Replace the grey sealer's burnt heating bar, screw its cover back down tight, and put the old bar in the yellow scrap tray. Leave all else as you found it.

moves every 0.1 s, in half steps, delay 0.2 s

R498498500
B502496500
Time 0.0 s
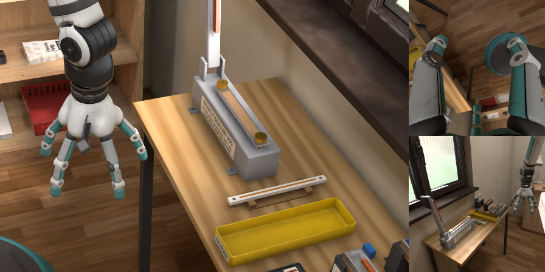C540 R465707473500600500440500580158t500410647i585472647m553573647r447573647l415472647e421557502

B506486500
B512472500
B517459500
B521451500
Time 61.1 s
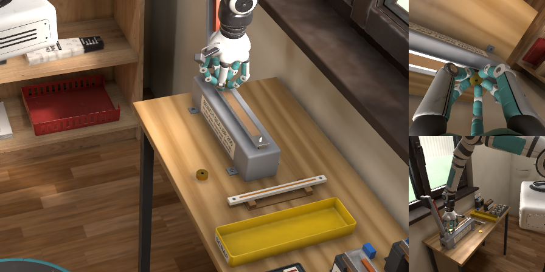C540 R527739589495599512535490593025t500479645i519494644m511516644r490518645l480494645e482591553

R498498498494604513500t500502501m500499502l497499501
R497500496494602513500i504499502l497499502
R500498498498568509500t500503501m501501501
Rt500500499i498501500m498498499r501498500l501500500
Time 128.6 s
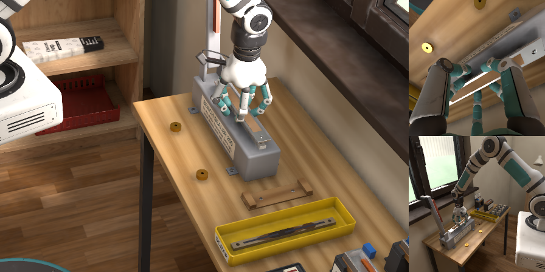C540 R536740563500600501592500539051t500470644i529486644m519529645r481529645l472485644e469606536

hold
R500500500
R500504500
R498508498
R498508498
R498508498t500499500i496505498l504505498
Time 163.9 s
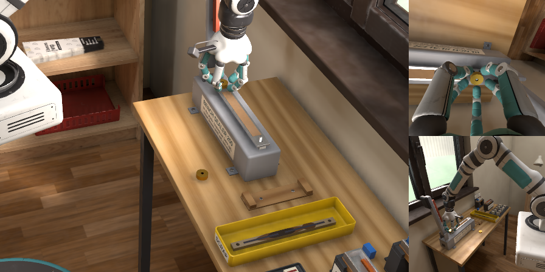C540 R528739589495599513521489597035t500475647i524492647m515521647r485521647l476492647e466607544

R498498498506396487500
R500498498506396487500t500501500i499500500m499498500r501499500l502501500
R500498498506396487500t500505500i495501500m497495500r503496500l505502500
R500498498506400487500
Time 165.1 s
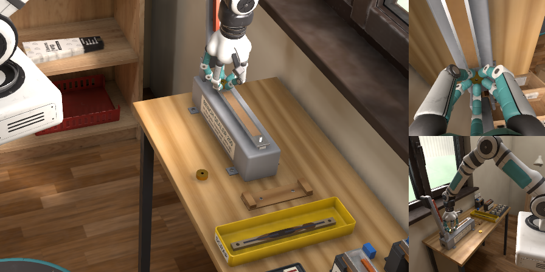C540 R528739589494599513443486581018t500482646i518493646m510513645r491513644l483496646e466607544

R498502498494604513500t500512493i484507490m490486489r510486490l517503490
R498504498494604513500t500513493i483507489m490485488r511486489l518503489
R498504498495604515500
R498504498495604515500
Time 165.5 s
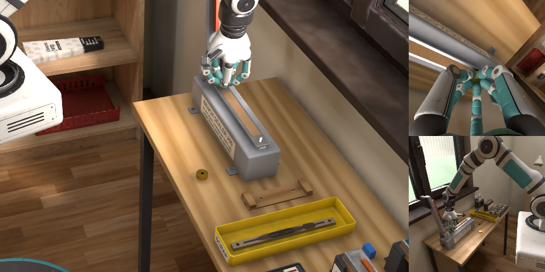C540 R528738589495599513519488598016t500484644i515494645m509513645r491513644l484497644e465607544

R498504498494604513500t500507496i484507490m490486489r509487490l516503490
R496504499494604513500t500501498i492504494m495493494r504493495l508501495
R496504499496590513500t500493502i503501500m502503500r498503501l497498501
R496504499500550508500t500490503i508500501m505509502r494508503l492496502
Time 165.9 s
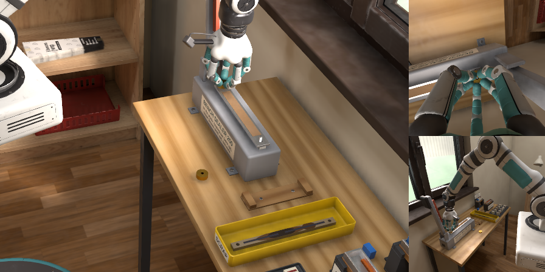C540 R528738589496599512588498547014t500486643i515493645m509512644r491512643l485496644e465607544

R496504499501516504500t500489504i509500502m506510503r494509504l491496503
Rt500492503m506509503r493509504l491496503
Rt500498500i503499501m502503501r497504501l496499501
R500496498500486498500r500501500l499500500
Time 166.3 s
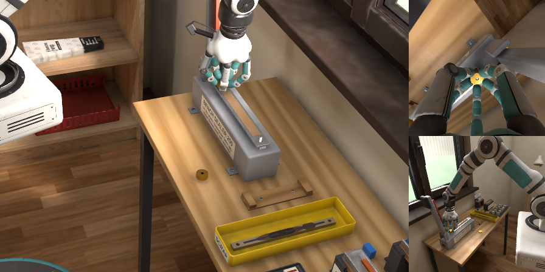C540 R527739589495599513597502525034t500475647i523493646m515520646r485520647l477492646e466607544

R500498498503448493500r501499500
R500498498506412489500r501499500l501500500
R500498498506398487500
R498498498506396487500
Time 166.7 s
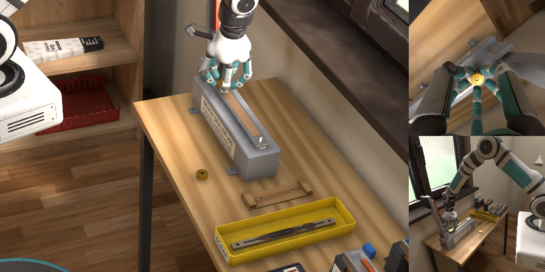C540 R528739589494599513587498550035t500475646i524492647m515521647r485521647l475492647e466607544

R498498498506396487500
R500498498506396487500
R500498498506396487500
R500498498506396487500
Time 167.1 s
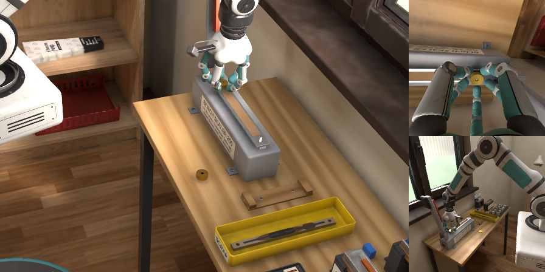C540 R527739589494599513525489596035t500475646i524492647m515521647r485521647l476492647e466607544

R498498498505396485500
R498498498505396485500i499500500r501499500
R500498498506396487500t500503501i496501500m498497500r503496500l504501500
R500498498506398487500t500504501i495501500m497496500r503495500l505502500
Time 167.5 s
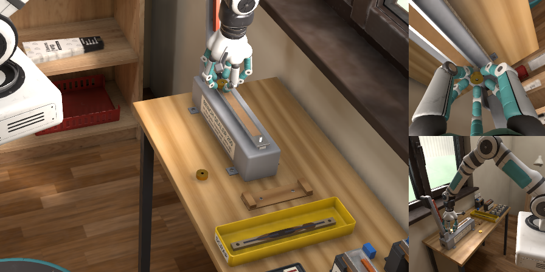C540 R527739589495599512448487584035t500475646i524492647m515521647r485521647l476492647e466607544

R500500498504424491500t500504500i495502500m497496500r503495499l505502500
R500498498503466495500t500506500i495502500m497496500r503496500l505502500
R500498498500520502500t500502499i498501499m499498499r502498499l502501499
R498498498496570509500t500507496i490503494m494492495r507491494l510503494
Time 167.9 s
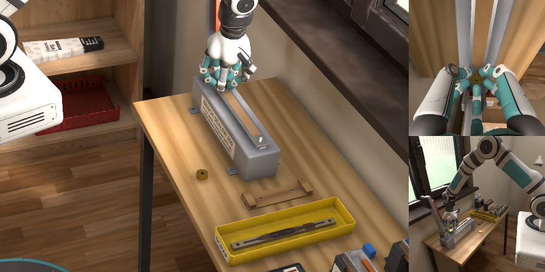C540 R528739589494599513407490537026t500479647i520494647m512517647r488517647l480494647e466607544

R498500498494596513500t500512493i482506489m490486490r512483488l518505489
R500498498494602513500t500515491i479508486m488484488r513480485l522505486
R500498498494604513500t500514492m489486489r512482487l521505487
R497500496494604513500i480510486m491489492r509486490l518503489
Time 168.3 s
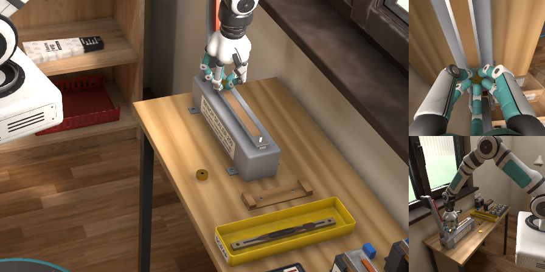C540 R528739589495599513439487578019t500481646i518493646m510514645r490514646l482495646e466607544

R498502498494604513500i483507489m490486490r511485489l517504490
R498502498495604515500r511484488
R498504498495604515500t500508496i483507489m490486489
R498504498494604513500
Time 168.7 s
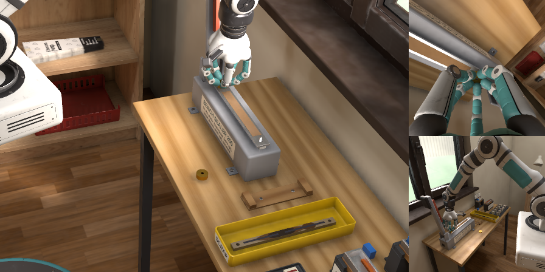C540 R528738589495599513514488598014t500487642i515494644m509513645r491513645l484497644e466607544

R496504499494604513500t500508496m490487489r510485489l517503490
R496504499495604515500t500503498i489506493m493493493r506491493l510501494
R496504499497598515500t500495502i500502499m500502500r499501500l499498500
R496504499498560509500t500490503i508500501m504508502r494507502l492496502
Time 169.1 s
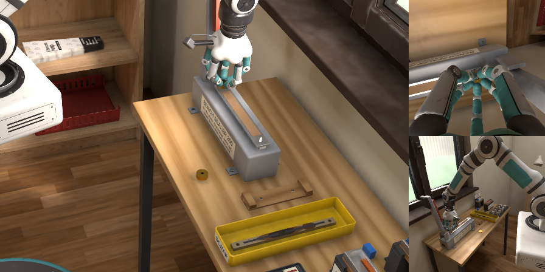C540 R528738589495599513581496559014t500486643i516492645m510512644r492512644l485497644e466607544

R496504499498514502500t500488504i509501502m504510503r492509504l491495503
R496504499501460496500t500488504i509499502r492509504l491495503
R498500500506416491500t500495501i504499501m502503501r496504501l496498501
R500496498506398487500t500500499i501500500r499501500l499500500
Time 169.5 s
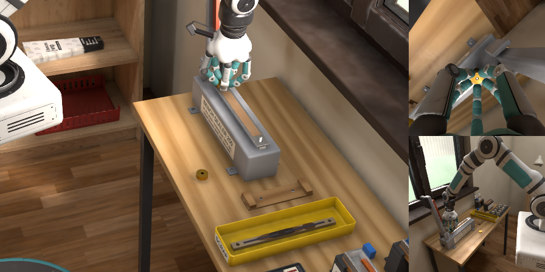C540 R527739589495599512595501532031t500476647i522493646m514519646r487519646l478493646e466607544

R500496498506396487500t500502499
R498498498506396487500r501499500l501500500
R500500498506396487500l501500500
R500498498506396487500
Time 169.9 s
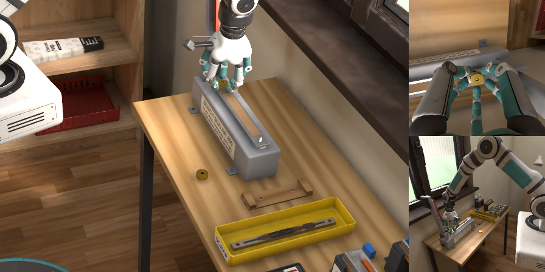C540 R527739589494599513547491588035t500475646i524492647m515520646r485521647l475492647e466607544

R500498498506396487500
R500498498506396487500
R500498498506396487500
R498498498506398487500t500503500i497501500m498498500r502497500l503501500
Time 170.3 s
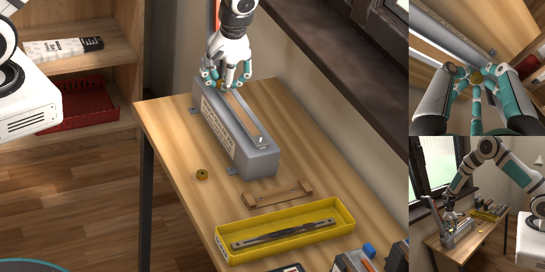C540 R528739589494599512470486594034t500475646i524492647m515520646r485520647l476492647e466607544

R498498498508398486500t500504500i495501500m497496500r503496500l505502500
R500498498506416489500t500504500r503496500
R500498498503456493500t500504500i495501500m497496500r503495500l505502500
R500498498500508500500i497501500m499498500r501498500l502501500
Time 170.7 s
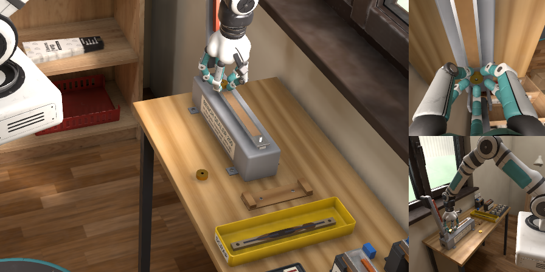C540 R527739589494599513412489546028t500478646i521493647m513518647r487518647l479493647e466607544

R500498498498560509500t500503498i494502497m497496497r504495497l506502497
R498500498494592513500t500507496i488504493m493491494r507490493l512503493
R498500498494604513500t500511494i484506490m489487490r510486490l518504489
R498500498494604513500t500510494i487505492m489490492r507488492l515503491
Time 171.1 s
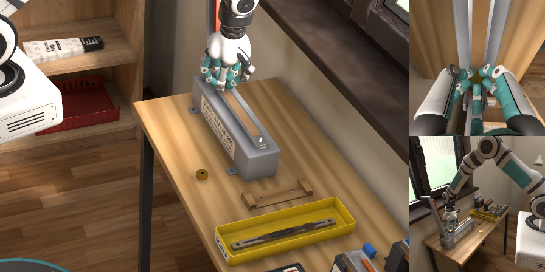C540 R528739589494599513422487562022t500480646i518494646m512515646r489515646l481495647e466607544

R498502498494604513500t500509495i490506494m493495496r503492496l509500496
R498504498494602513500i491505495m493493495r504489494l511501495
R498504498494594513500i490506494m493492494r504488493l512500494
R498504498496586513500i489506493m492491493r505487492l513500493
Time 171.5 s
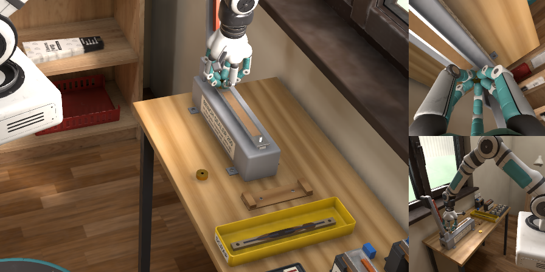C540 R528738589495599513490487599015t500485643i515493644m510512644r493515645l484498644e465607544

R498504498496584513500t500505498i488508492m490491492r505486491l515499492
R498504498496584511500i486509491m488491491r505485491l516499492
R496504499496584511500t500506497i485509490m487490491r505484491l516499491
R496504499496582511500t500508496i484510489m486490490r506484490l517499490
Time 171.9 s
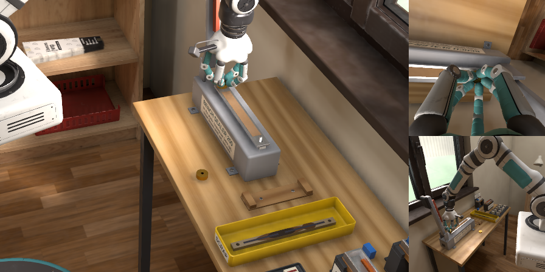C540 R528738589495599513553492584014t500486643i515491645m513510644r495515644l484500644e466607544

R496504499496582511500
R494504501498576511500
R496504501499548506500
hold
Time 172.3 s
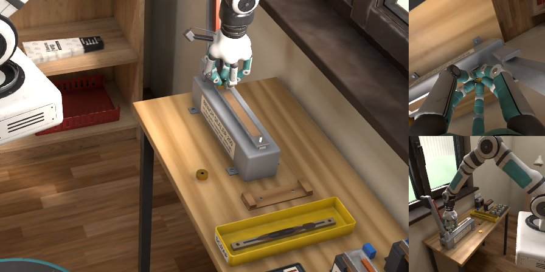C540 R528738589495599512592500539016t500485643i514490645m516507644r498515643l484504643e466607544

hold
Ri485509489m485492490r504484490l517496491
Rt500506496i488510491m486494492r502486492l514496493
Rt500498500i498507497m492501497r496494498l505493498
Rt500490503i508503501m499510502r490504503l494490503
Rt500488504i512502502m501514503r488507504l490489504
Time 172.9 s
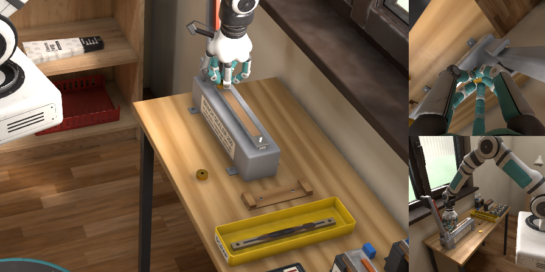C540 R528738589495599513596502526016t500485643i513489644m517506643r499516643l484505643e466607544

Rt500487505i512500503m501515504r487508504l489488505
Rt500490503i507500502m501508502r492504502l492490503
R498498498500500500500t500498501r496501501l498496501
Rt500501499
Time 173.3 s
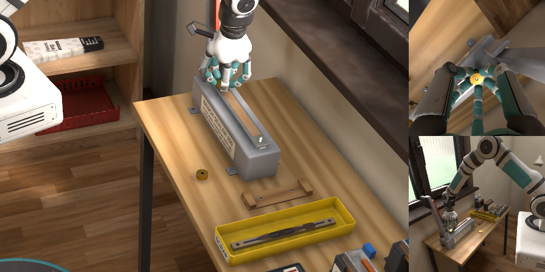C540 R528739589495599513597502526036t500473647i524492646m516520646r486521647l475494647e466607544

R500494498l501501499
R500490498
R500478498t500501500
R500464498
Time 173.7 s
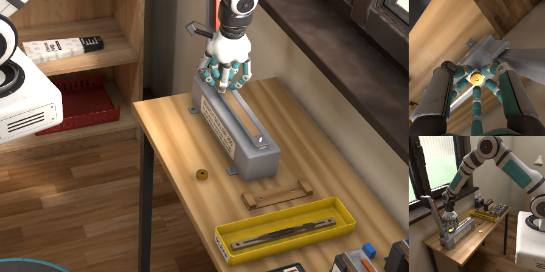C540 R527738589495599513597502526038t500473646i526492647m516521647r484522647l474491647e465607544

R494460491
R486466478
R473480452500492500500
R458498420500480498500t500499500
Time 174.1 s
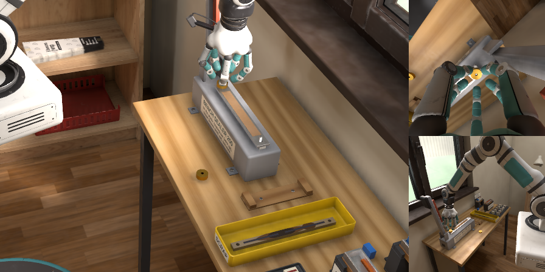C540 R526731587495599513597502526037t500474646i526492647m516521647r484522647l474491646e461602541

R460506398499456494500t500496500i503498500m502503500r498503500l497499500
R475504389498428490500t500494500i505498500m503505500r497504500l495499500
R486502387496414489500l495499500
R491502388494410489500m502503500
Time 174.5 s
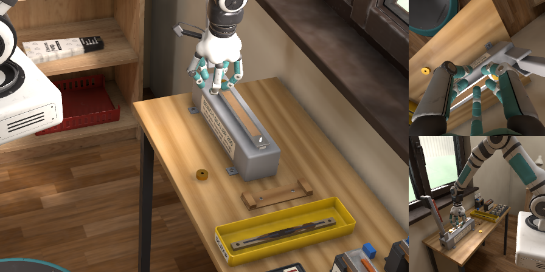C540 R519731570495599511587499549041t500471647i527491647m516522646r483523647l473491646e457595532

R493504389494410491500
R494516393494410491500
R494536403495412493500
R494562428493414495500
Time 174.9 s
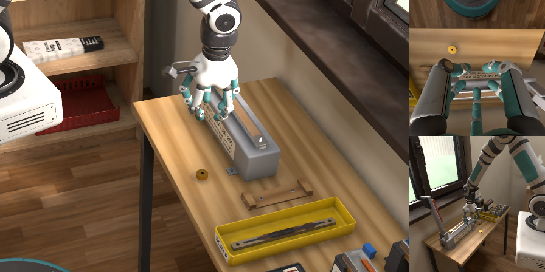C540 R518732545498600506537495593048t500468647i530490647m519526647r481526647l469490646e455593524

R497580454493422495500
R498570480495448497500
R499548494495474497500t500502500i498501499m499499500r502498499l501500500
R498528498t500501500i497501499r502497499l502500500
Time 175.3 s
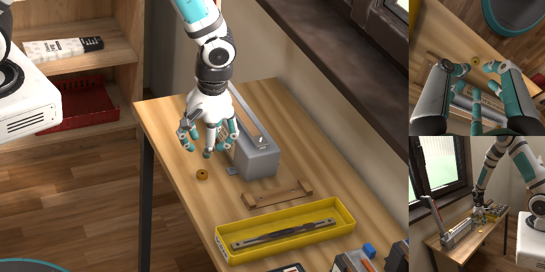C540 R517746531499600501478499598048t500468647i530490647m519526647r481526647l469490646e464599522

R498516498t500506498i490503496m494492497r506491496l509503497
R498506500t500502500i499500500m499498500r500499500l502501500
Rt500505499i495502499m496495498r504495498l506502498
Rt500499501i504499502m502502502r498504502l498499502
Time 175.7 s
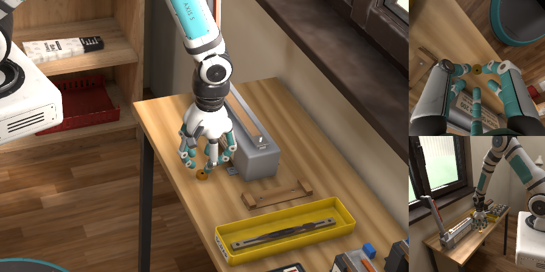C540 R517752531500600500471500596039t500471646i525492645m516522645r485521645l474491645e467601523

Rm502502501l498499501
R500500498
R500508498
R498518498
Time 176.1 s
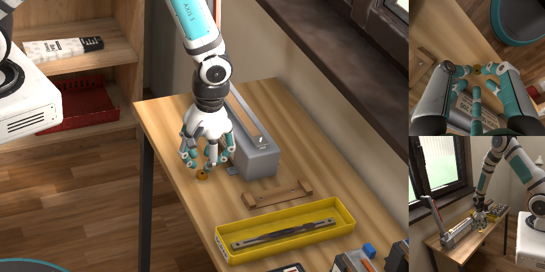C540 R517752531500600500472500596041t500471646i527491646m517523646r484523646l473491646e467601523

R498526500
R498528500t500501500i499500500m499499500r501498500l501500500
R498526498t500505500i495501500m497496500r503496500l505502500
R500524498502500500500t500508500i492502500m495493500r503496500l508503500
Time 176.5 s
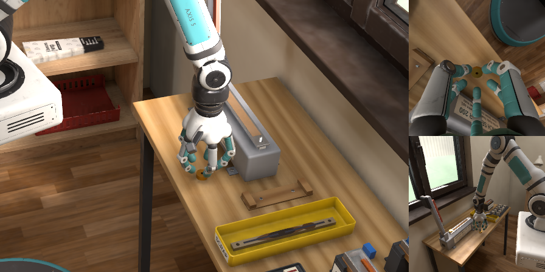C540 R517757531500600500472500596043t500471646i528491646m518524647r483524647l472491646e471605523

R498518498t500505500i495502500m497496500r503495500l504502500
R498512500500500500500t500505500i495502500m497496500r503495500l505502500
Rt500502500i498501500r502497500l502500500
Rt500504498i494502497m496494497r504495497l507502497
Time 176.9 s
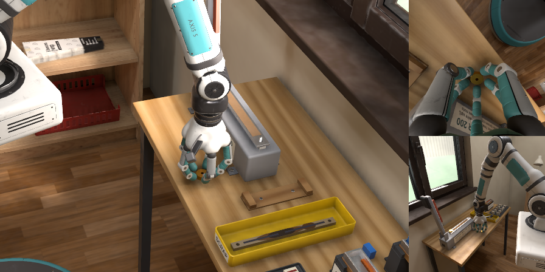C540 R517762531500600500472500596030t500478646i522493647m514519647r486519647l478493647e474608524

R500498498t500510495i486505492m491488492r509488492l514504492
Rt500514493i481506489m488484489r512484489l519506489
hold
hold
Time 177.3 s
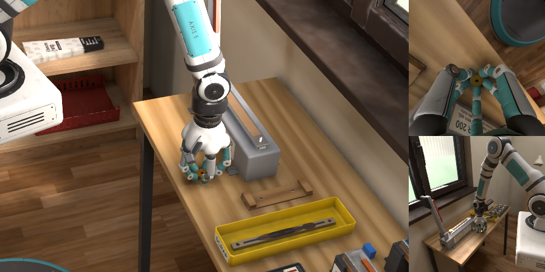C540 R517763531500600500472500596022t500481645i519494645m511515645r488516646l482494645e474608524

hold
R498488498t500513493i482507490r511485490l518505490
R498476498500496500500i482507489m489485490r512485489
R498456500500476500500i481507489l519505489
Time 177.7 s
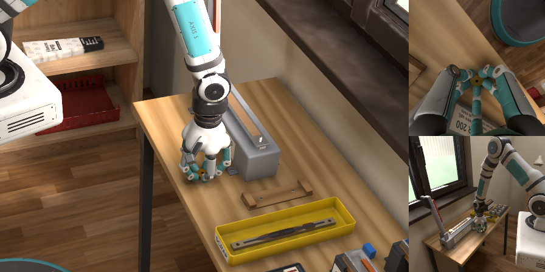C540 R517762531500600500472500596021t500482645i518494645m511515645r489515645l482495645e473607524

R500434500500450500500m488484489r512484489
R504406499500424500500t500514492r513484488
R511390502500408500500
R534398508500404500500
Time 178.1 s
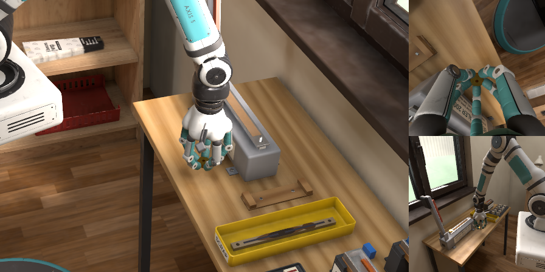C540 R518745531500600500433500574021t500482645i518494645m511515645r488515645l482495645e464599522

R562422515500408500500
R592454523500416502500
R607480528500426502500
R598498524500454500500
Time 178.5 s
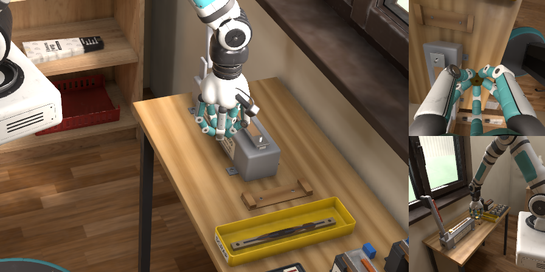C540 R530730535500600500403500523021t500482645i518494645m511515645r489515645l482495645e460596522

R579506518i481507488l520504488
R545516510
R517522505
R504518501
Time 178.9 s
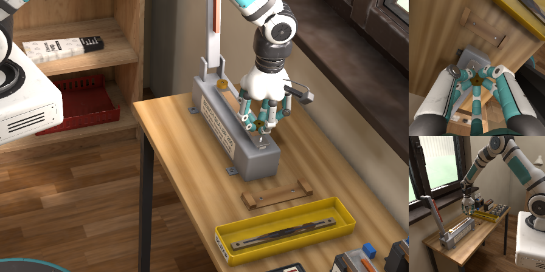C540 R548732539499600500400499503021t500482645i518494645m511515645r489515645l482495645e470605524

R500512498
R498508498
hold
hold
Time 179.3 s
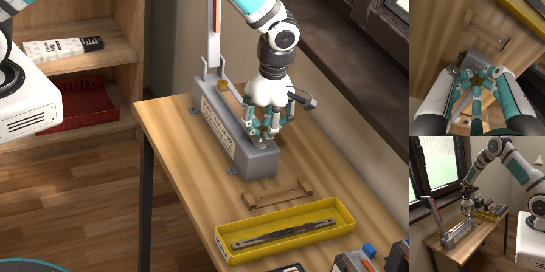C540 R548736539500600500400500504021t500482645i518494645m511515645r489515645l482495645e472607525

hold
R498502498
R498504500
R498504500
R498504500
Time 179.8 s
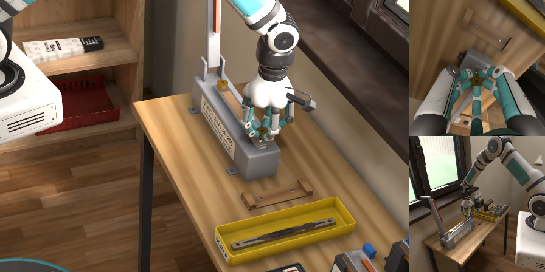C540 R548736539500600500400500504021t500482645i518494645m511515645r489515645l482495645e473607525

R498506498
R498506498r513485489l520504489
R498506498
R498506498
